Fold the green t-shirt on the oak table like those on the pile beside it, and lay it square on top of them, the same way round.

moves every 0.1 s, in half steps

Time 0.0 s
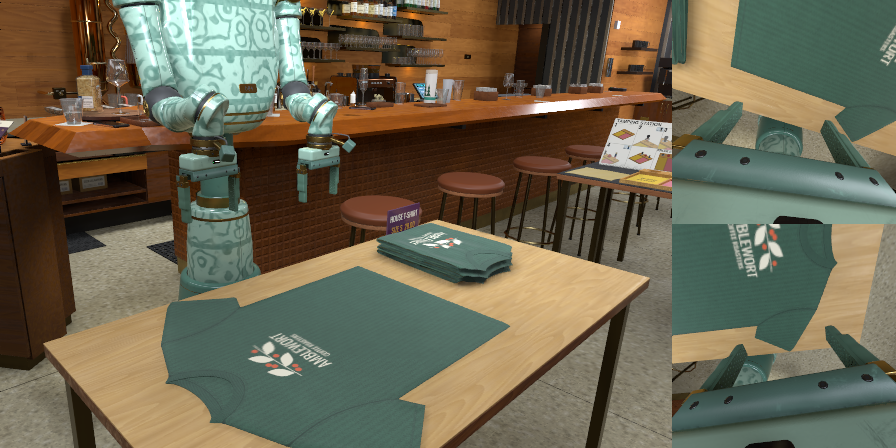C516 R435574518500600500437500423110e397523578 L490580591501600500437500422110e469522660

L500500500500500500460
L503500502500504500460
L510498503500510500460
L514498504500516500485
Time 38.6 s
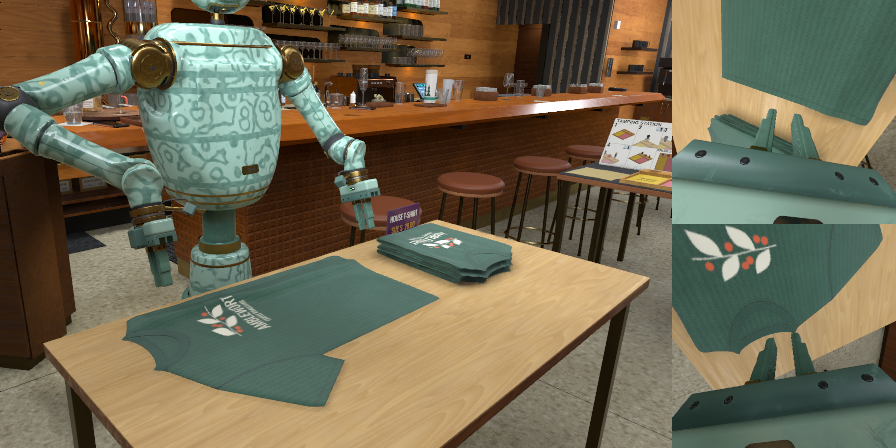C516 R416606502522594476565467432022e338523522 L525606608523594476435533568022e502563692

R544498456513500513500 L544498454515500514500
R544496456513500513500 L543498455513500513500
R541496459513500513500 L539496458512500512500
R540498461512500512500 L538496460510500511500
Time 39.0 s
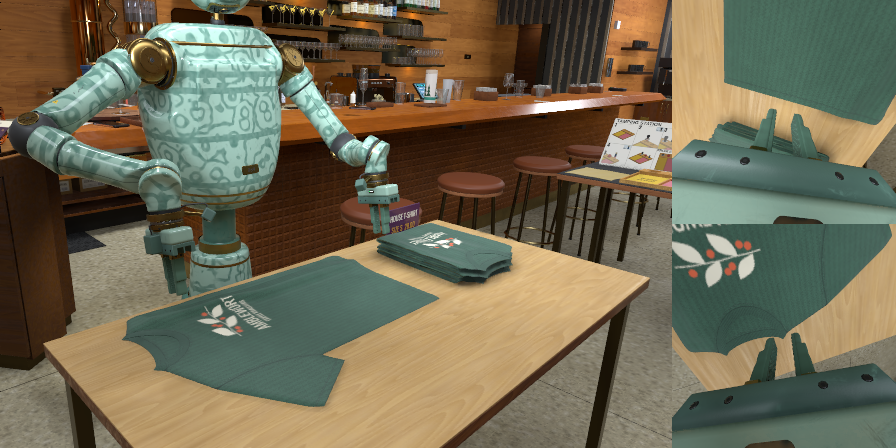C516 R425606493513598486568481429022e350535521 L535606599513598487432519571022e508560675

R539498462510500511500 L537498461510500511500
R536498463510500511500 L535500465510500511500
R532498465508500510500 L531498467509500508500
R530498469508500507500 L527498470509500508500
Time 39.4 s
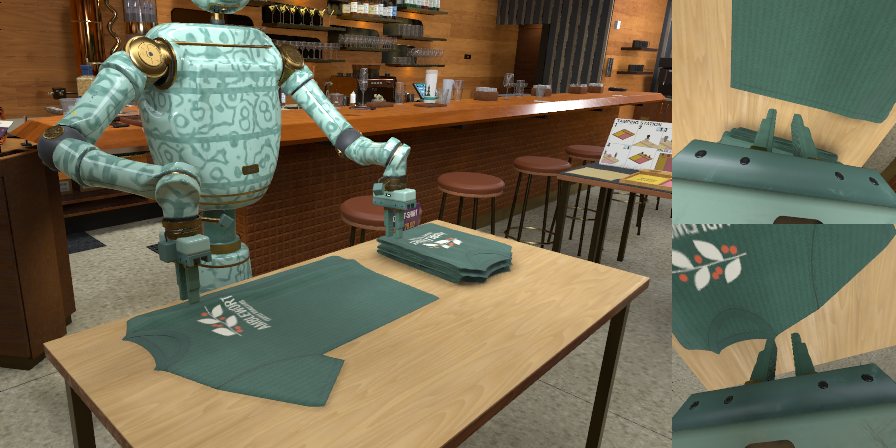C516 R433606485506600494570492429022e365540518 L542606591506600494431508572022e511555661

R525498473508500507500 L526498471508500507500
R523496477507500509500 L524498475508500507500
R518498481505502508500 L518498481504500505500
hold
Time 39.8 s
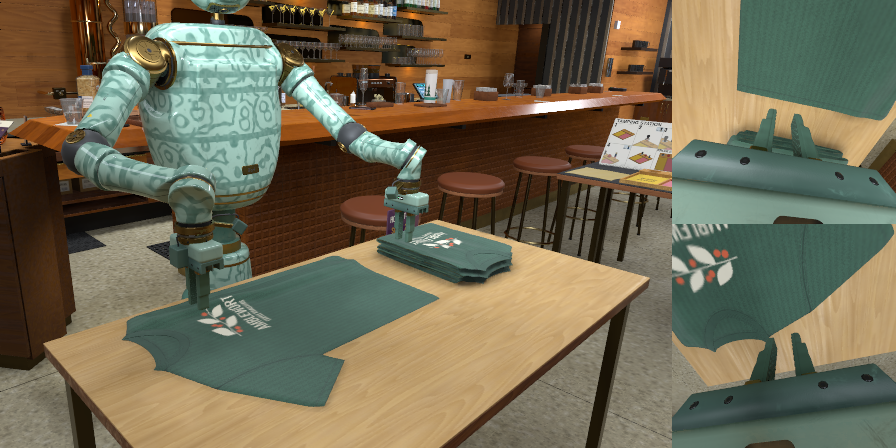C516 R438606479500600500570500428022e377541517 L547606585500600500431500572022e513549649

R501498498 L503498499500500500500
L499498502
hold
hold
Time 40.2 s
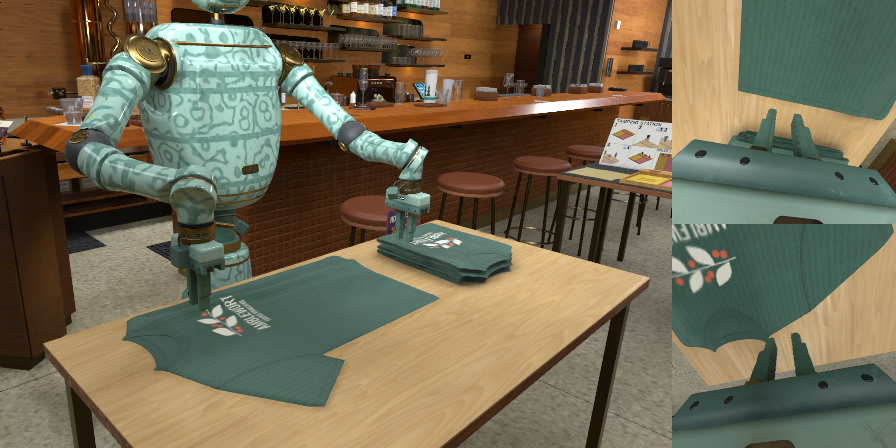C516 R438606479500600500569500428022e377541517 L548606585500600500431500572022e513549649

hold
R499508502e498506499 L499506502e500510500
R499522502e498518496 L499522502e500524500
R500538500e499530495 L498538499e501540498
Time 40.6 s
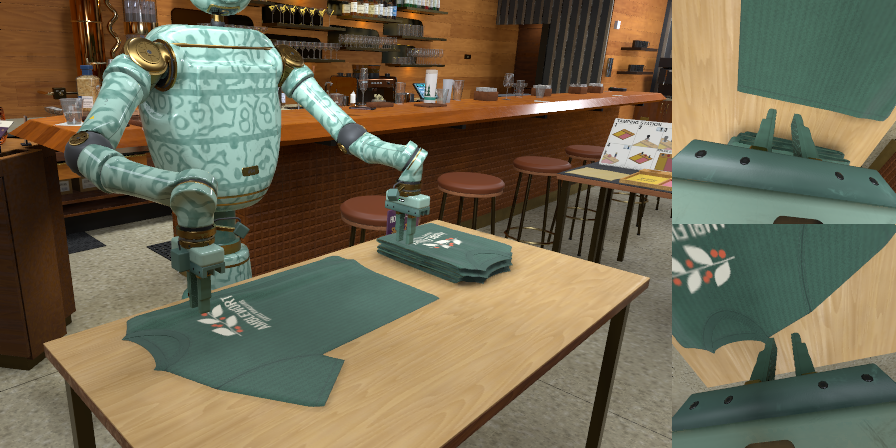C516 R438608479500600500569500428022e377543516 L548608585500600500431500572022e513551649

R500550500e499538495 L500550500e501548498
R500552500e499542495 L500552500e503548499
R498544499e499540495 L499546502e504546500
R500538500e497538494 L499538502e506544501
